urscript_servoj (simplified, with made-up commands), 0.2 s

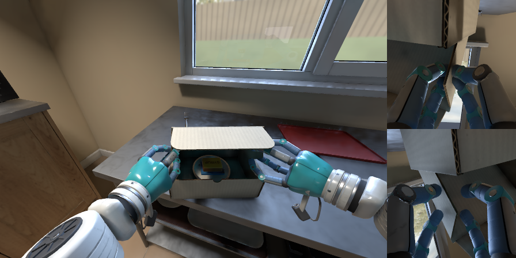R joints 26 59 -76 120 -61 -39 75, 411 -163 124, 81 56 -18, -22 57 79, 37, tips 0 -26 123, 25 0 123, 0 25 123, -25 0 123. L joints 1 18 -53 114 -54 -42 24, 410 55 126, 94 -31 -15, 10 67 -74, 3, tips 0 8 122, 9 0 123, 0 -9 123, -9 0 123. Torso joints 506. Base. Head 0 31. Camera 166 0 344, 86 0 -51, 0 -100 0
right: servoj([0.4603, 1.0331, -1.3326, 2.0936, -1.0609, -0.6738, 1.3026])
right: rq_move(179)
right: set_thumb([0.000, -0.026, 0.123])
right: set_index([0.025, 0.000, 0.123])
right: set_middle([0.000, 0.025, 0.123])
right: set_ring([-0.025, 0.000, 0.123])
left: servoj([0.0208, 0.3147, -0.9210, 1.9820, -0.9505, -0.7349, 0.4193])
left: rq_move(248)
left: set_thumb([0.000, 0.008, 0.122])
left: set_index([0.009, 0.000, 0.123])
left: set_middle([0.000, -0.009, 0.123])
left: set_ring([-0.009, 0.000, 0.123])
set_torso([0.506])
set_base([0.000, 0.000, 0.0000])
set_head([0.0013, 0.5401])

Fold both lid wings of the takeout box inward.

right: servoj([0.4621, 1.0333, -1.3334, 2.0909, -1.0606, -0.6682, 1.3034])
right: rq_move(175)
right: set_thumb([0.000, -0.027, 0.123])
right: set_index([0.027, 0.000, 0.123])
right: set_middle([0.000, 0.027, 0.123])
right: set_ring([-0.027, 0.000, 0.124])
left: servoj([0.0251, 0.3161, -0.9225, 1.9764, -0.9332, -0.7394, 0.4117])
left: rq_move(255)
left: set_thumb([0.000, -0.001, 0.117])
left: set_index([-0.008, 0.000, 0.113])
left: set_middle([0.000, 0.008, 0.114])
left: set_ring([0.007, 0.000, 0.113])
set_head([-0.0005, 0.5401])
